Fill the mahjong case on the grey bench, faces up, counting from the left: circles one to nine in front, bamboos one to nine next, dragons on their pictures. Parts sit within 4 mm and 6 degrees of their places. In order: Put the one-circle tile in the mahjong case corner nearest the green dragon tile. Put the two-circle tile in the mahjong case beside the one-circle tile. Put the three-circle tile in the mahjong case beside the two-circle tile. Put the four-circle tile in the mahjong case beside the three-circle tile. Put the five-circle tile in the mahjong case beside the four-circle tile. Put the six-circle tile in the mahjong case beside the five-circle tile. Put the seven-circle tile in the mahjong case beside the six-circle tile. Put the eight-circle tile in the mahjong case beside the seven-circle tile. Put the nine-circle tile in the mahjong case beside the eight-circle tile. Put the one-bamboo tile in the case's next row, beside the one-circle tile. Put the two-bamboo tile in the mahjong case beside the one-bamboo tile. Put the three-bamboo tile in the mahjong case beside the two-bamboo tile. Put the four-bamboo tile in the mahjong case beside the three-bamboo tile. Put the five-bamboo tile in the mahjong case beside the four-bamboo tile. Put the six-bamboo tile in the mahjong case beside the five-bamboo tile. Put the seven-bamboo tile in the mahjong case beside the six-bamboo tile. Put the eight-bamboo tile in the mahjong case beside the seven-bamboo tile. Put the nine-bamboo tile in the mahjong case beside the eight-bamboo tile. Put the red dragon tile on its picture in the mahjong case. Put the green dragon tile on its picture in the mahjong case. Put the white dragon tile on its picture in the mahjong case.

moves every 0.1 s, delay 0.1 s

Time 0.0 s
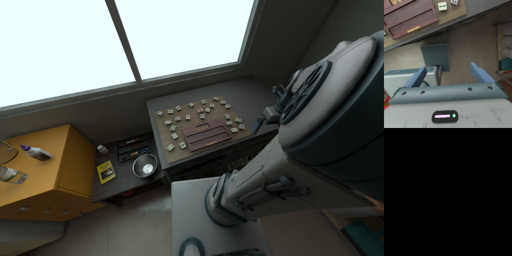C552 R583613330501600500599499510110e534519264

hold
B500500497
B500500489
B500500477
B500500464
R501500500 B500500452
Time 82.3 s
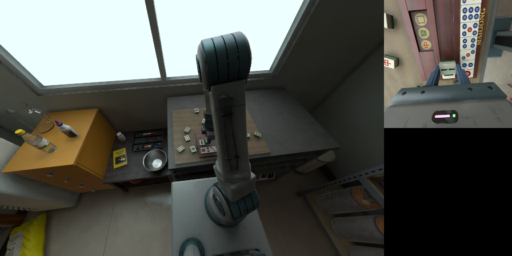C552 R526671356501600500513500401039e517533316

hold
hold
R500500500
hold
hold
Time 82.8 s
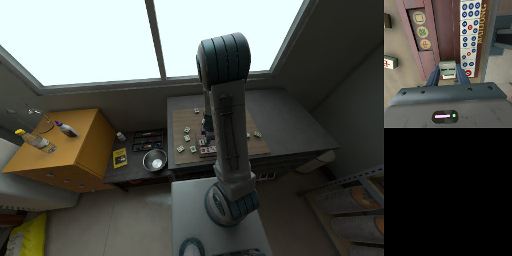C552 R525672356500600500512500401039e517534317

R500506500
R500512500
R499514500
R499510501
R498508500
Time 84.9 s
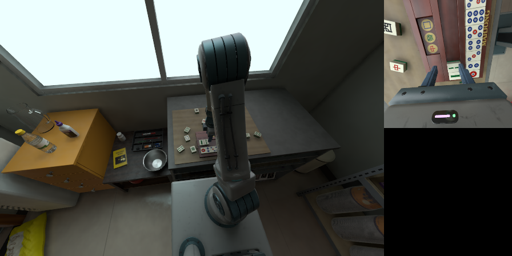C552 R530670363500600500506500400052e517535319

R539500551500513500500
R538500550501512500500
R538499551501512500500
R538501551500512500500
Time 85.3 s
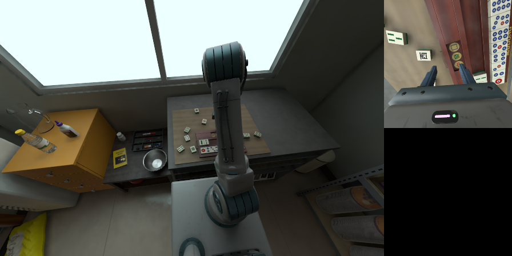C552 R545670383500600500489500401055e521543331

R538502550500513500500
R535506544501511500500
R529508537501509500500
R520509527501507500500
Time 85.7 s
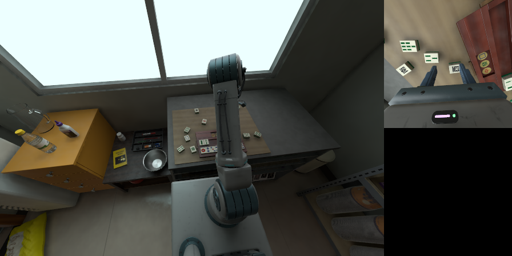C552 R560671402500600499472499404055e527555343

R512507518
R506504508500502499500
hold
hold
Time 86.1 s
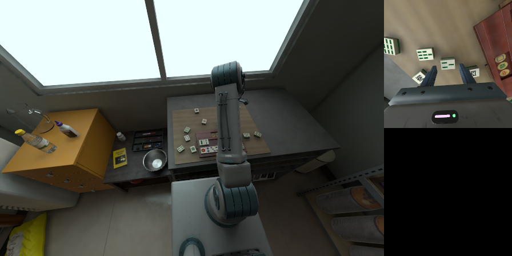C552 R567674410500600499466499406055e530562349

R500499500501500500500
hold
hold
R499508500
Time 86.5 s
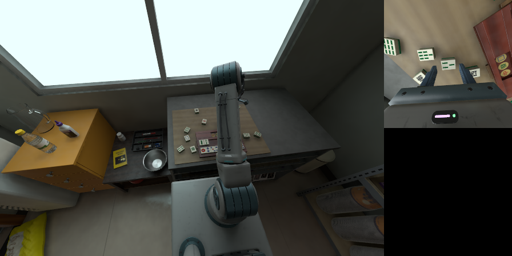C552 R567674411500600500466500406055e530562349

R499515499
R499517499
R500512500500499500493
R500507500
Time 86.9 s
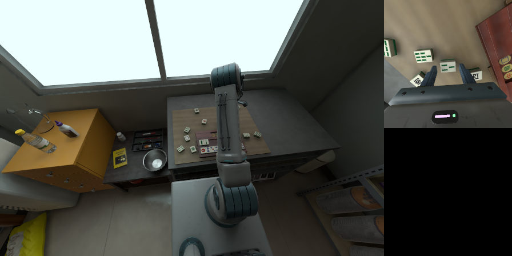C552 R566678410500600500466500406055e531564350

R500503500500500500460
R500501500500500500460
R500500500500500500490
R500500500500500500490
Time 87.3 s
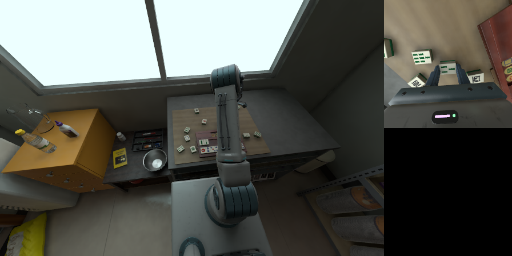C552 R566680410500600500466500406039e531565351

R500498500500500500490
R500487500
R500475499500499500500
R497472495500492500500
R493478490500482500500
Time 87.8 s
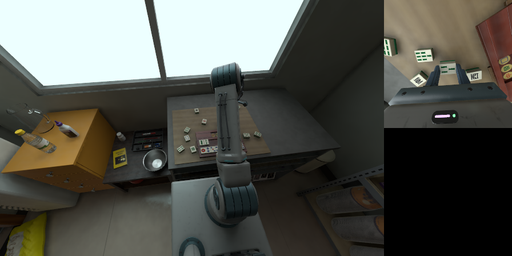C552 R566675410500600500467500406039e530563349

R489485483500468500500
R486489477500457500500
R485494474500451500500
R484498474500450500500
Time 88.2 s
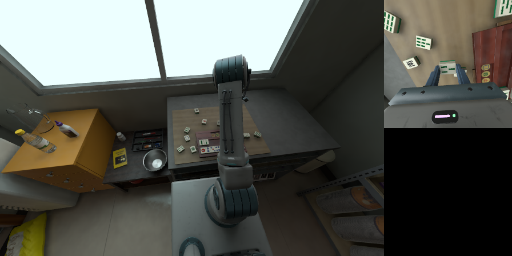C552 R563668404500600500506500400039e531553342

R484500474500450500500
R484500474500450500500
R484499474500451500500
R484500474500451500500
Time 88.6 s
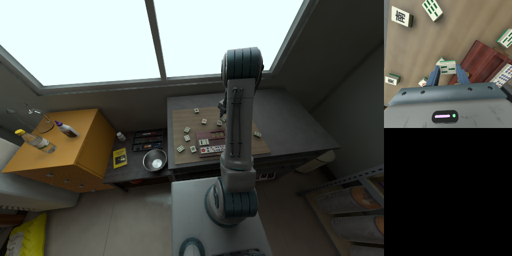C552 R556668394500600500569500427039e535546335

R485500474500450500500
R485500474500450500500
R484500474500450500500
R484500474500451499500
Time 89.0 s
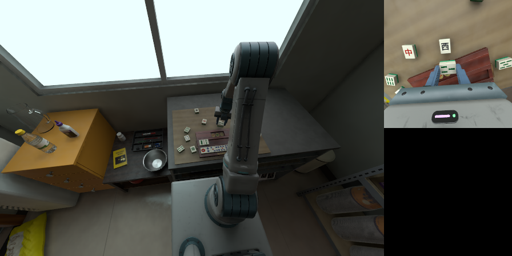C552 R549668384500600500599500488039e539540328

R484500474500451499500
R485500474499451500500
R485500475499450500500
R485500475500450500500
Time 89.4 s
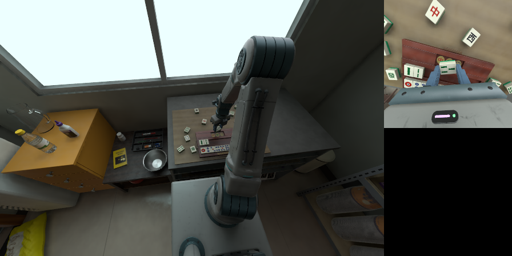C552 R543668373500600500584500554039e542536323

R484500474500451500500
R484501474500452500500
R486504478500456500500
R489508481500463500500
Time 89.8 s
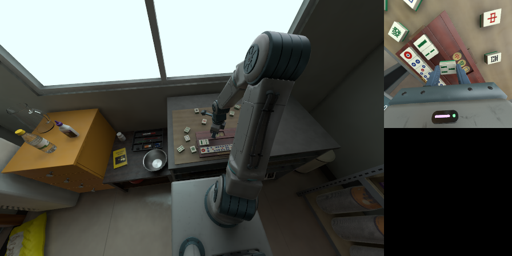C552 R536668363500600500531500595039e544533318

R492509486499474500500
R495508491499483500500
R497506496500491500500
R499505499
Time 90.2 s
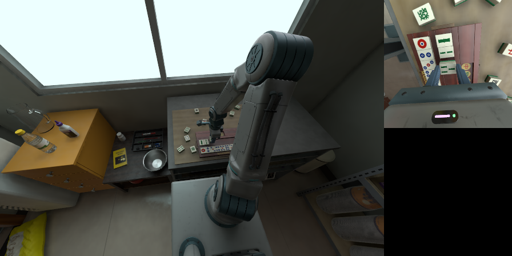C552 R533671357500600500490500600039e545533318

hold
hold
hold
R500505501
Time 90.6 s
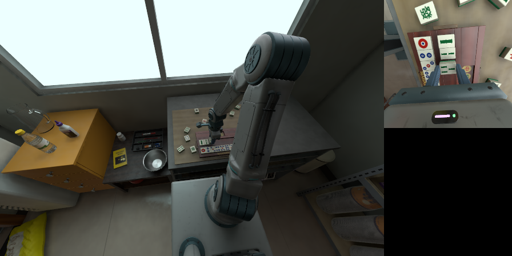C552 R532672357500600500487500599039e544534319

R500511501
R500513501
R499511500
R498508500
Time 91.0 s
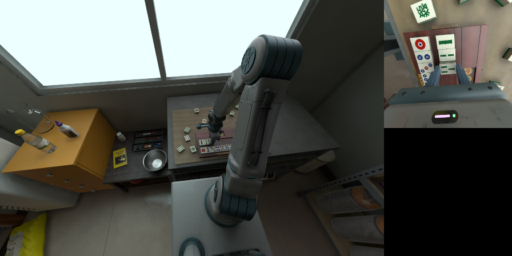C552 R532676357500600500488500599039e544536322

R498507500
R499504500
hold
hold
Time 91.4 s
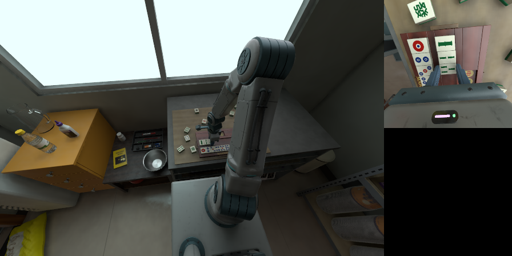C552 R532678357500600500488500599039e542538325

hold
R499501500500500500510
R499501500500500500507
R500499500
R501489500
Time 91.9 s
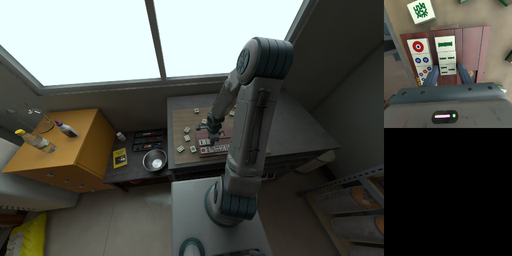C552 R531679357500600500488500599046e542538325

R498480499500501500504
R488477496500508500500
R474481492500516500503
R455489488500527501500
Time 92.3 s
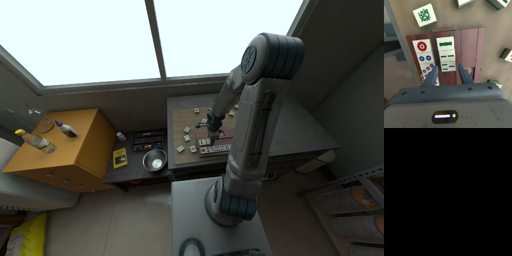C552 R530672357500600500491500600050e542534320

R440496484500536501503
R432501482500541500500
R432503482499542500500
R439506483500538500500
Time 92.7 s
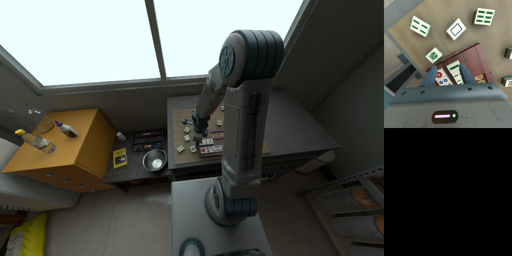C552 R508670351500600500536500593056e526531316

R449508485500532501500
R463509490500523501500
R477507494500515501500
R489504497500507500500
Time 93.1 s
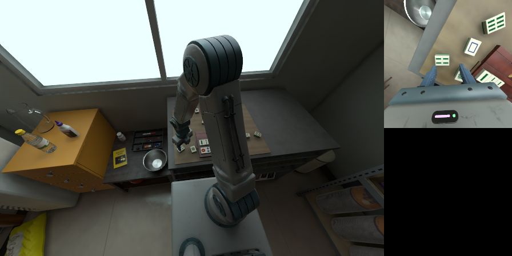C552 R487673346500600500573500568056e510534314

hold
hold
hold
hold
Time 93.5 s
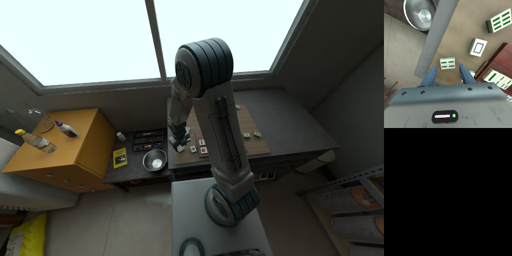C552 R484674345500600500577500563056e507535314

R499507500
R497514501
R497516501
R499512501500500500493
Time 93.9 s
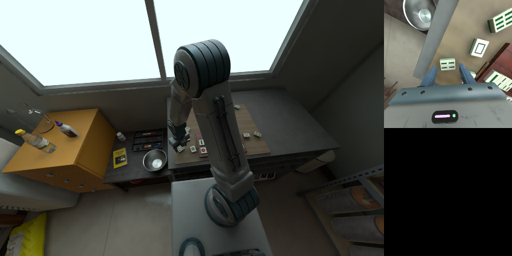C552 R484676345500600500577500564056e505536316

R501507500
R500504500500500500460
R500501500500500500460
R500501500500500500490
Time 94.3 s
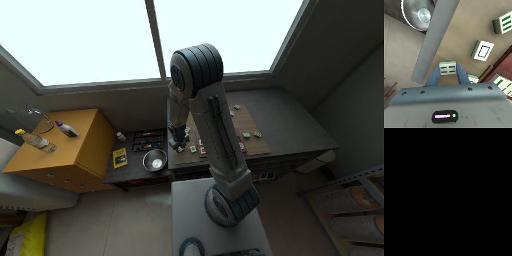C552 R484680345500600500577500564039e503539318

R500501500500500500490
R500499500500500500490
R500487500
R502475500500499500500
R512472502500494501500
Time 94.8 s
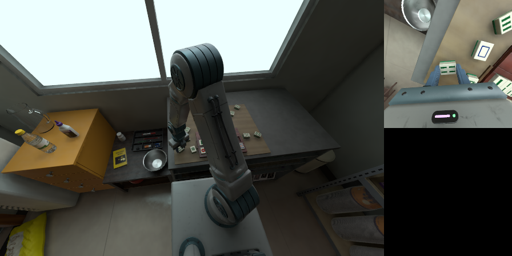C552 R484678345501600500577500564039e504538317

R524479505500488500500
R542486511500479500500
R555489513500472500500
R563493515499468500500
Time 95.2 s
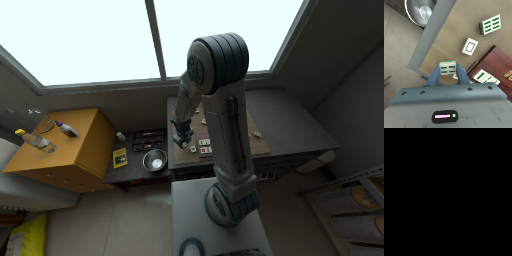C552 R492669347500600500566500575039e515532312

R564498515500468499500
R563500516500467499500
R562501515500468500500
R557504514500471500500
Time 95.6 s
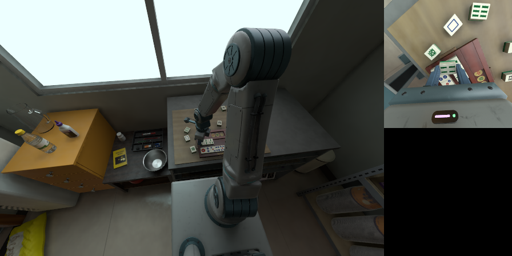C552 R518668353500600500527500596039e533530314

R548508512500476500500
R534509508500482499500
R522507505500489499500
R510506502501495499500
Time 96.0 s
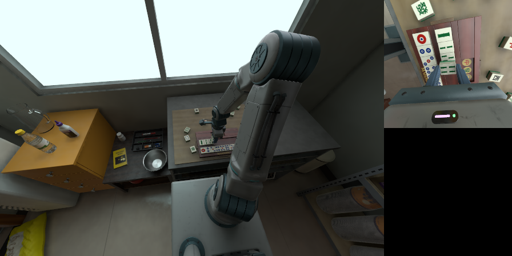C552 R537670358500600500493500600039e547533317

R503504501501498500500
R500503500
R500501500
hold
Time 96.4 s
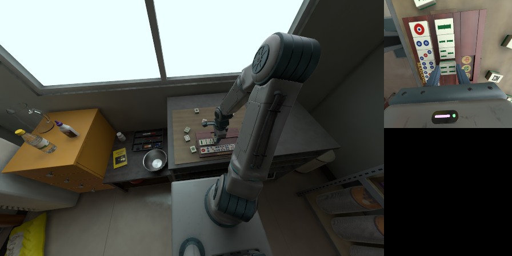C552 R540672358500600500488500599039e549534319

hold
R500505500
R500511500
R499513500
R499511500
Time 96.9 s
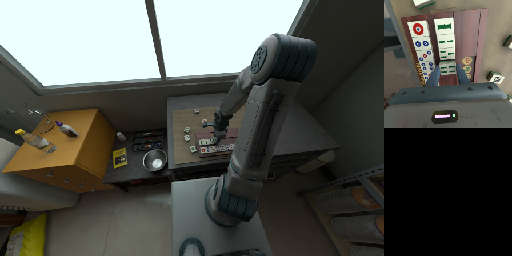C552 R540674358500600500488500599039e549535321

R498508500
R498507500
R498504500
hold
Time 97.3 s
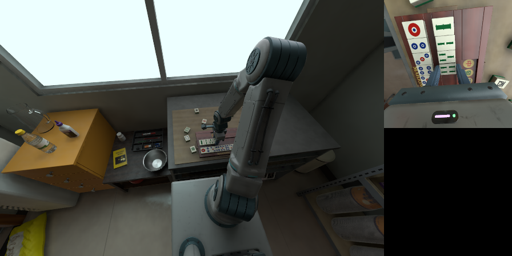C552 R539678358500600500488500599039e548538324

hold
R500500500500500500510
R500500500500500500507
R500498500
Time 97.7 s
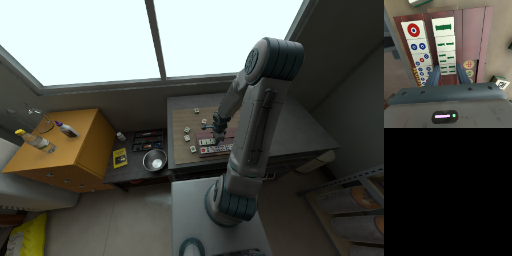C552 R539679358500600500488500599049e547538324

R500490500
R501480500500501500500
R509477501500507500500
R519481503500516500505
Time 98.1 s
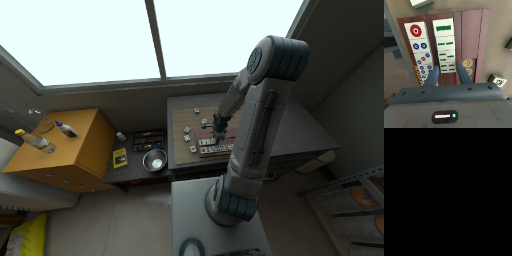C552 R539675358500600500488500599046e548536321

R533490508500529500500
R543496510500538500503
R548499511500543501500e512504503
R550500511500544501500e512505504
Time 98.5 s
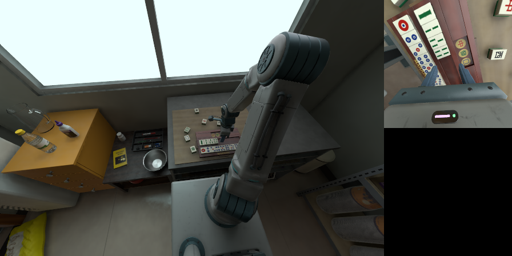C552 R551670361500600500523499597053e552534317

R549500512500544500500
R550500511499544500500
R550500511500544500500
R549502511500543500500
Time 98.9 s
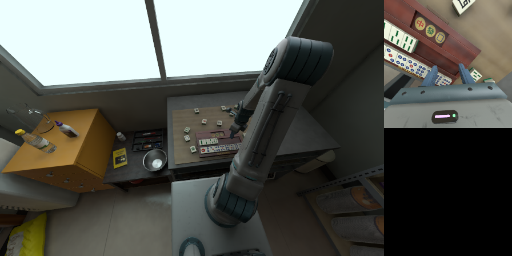C552 R571670365500600500575500566053e557536319

R544506510500539500500
R537509509500533500500
R526509506500523499500
R516507504500515499500
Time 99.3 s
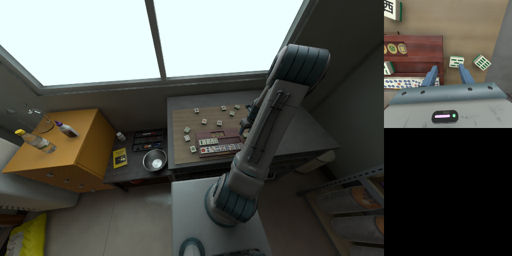C552 R589672369499600500599501516053e562541323

R507504502
R503501501
R501499500500500500500
hold
